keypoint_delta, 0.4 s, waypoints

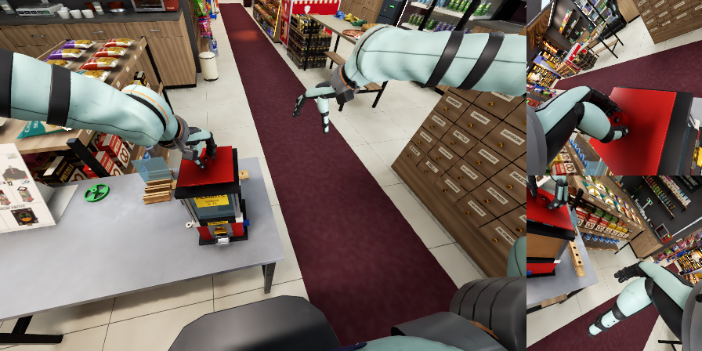R 127 287 438, 0 100 0, -66 0 75, 81, tips 13 -10 103, 18 89 104, 3 90 105. L -139 345 350, 0 100 0, -38 0 -92, 20, tips 13 -22 104, 18 -55 106, 3 -55 105. Base. Head -12 45. Camera 668, 1 76 66, 100 -1 0

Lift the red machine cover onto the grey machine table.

R500500500t500500500 L484450505506501515494501486t502481494i499513495m501506497 B500500500 E501500
